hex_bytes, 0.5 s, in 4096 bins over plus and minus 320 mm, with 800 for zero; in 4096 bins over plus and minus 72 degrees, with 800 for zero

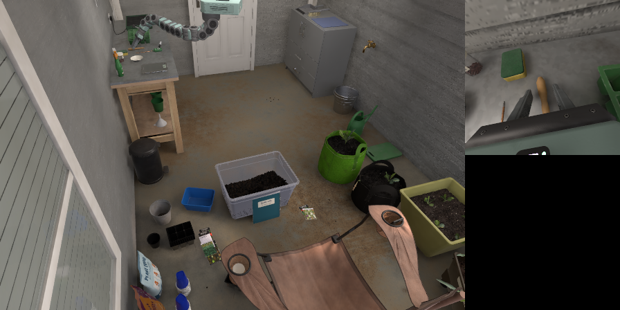R -959 1122 2825, -59 77 -26, -39 1 92, 50. Base. Camera 2032, 0 66 75, 100 0 0

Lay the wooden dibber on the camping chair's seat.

7F68038427FD7FC7FC8BB800800800
